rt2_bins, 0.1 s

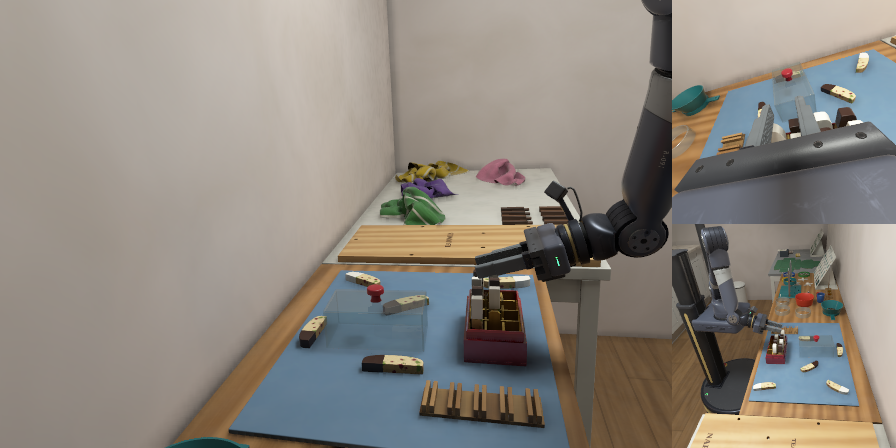R 445 -209 150, 95 11 -28, 11 -99 1, 32. Base. Camera 360 604 463, 37 -89 -27, -93 -36 -8

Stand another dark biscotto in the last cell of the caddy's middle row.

0 145 133 132 121 134 136 164 128 128 128
